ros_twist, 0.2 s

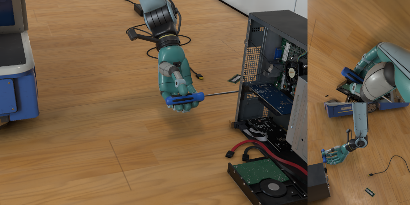R 433 608 92, 100 0 -4, -4 0 -100, 20, tips 19 37 147, 25 75 149, 5 75 149, -15 72 145, -33 73 130. Camera 1283 236 573, -83 29 -47, 32 95 3

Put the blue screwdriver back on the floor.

twist: {linear: {x: 0.005, y: 0.010, z: -0.001}, angular: {x: -0.05, y: 0.01, z: 0.02}}
gripper: {position: 0.005}
thumb: {thumb_x: 0.000, thumb_y: 0.000, thumb_z: 0.000}
index: {index_x: 0.000, index_y: 0.000, index_z: 0.000}
middle: {middle_x: 0.000, middle_y: 0.000, middle_z: 0.000}
ring: {ring_x: 0.000, ring_y: 0.000, ring_z: 0.000}
little: {little_x: 0.000, little_y: 0.000, little_z: 0.000}
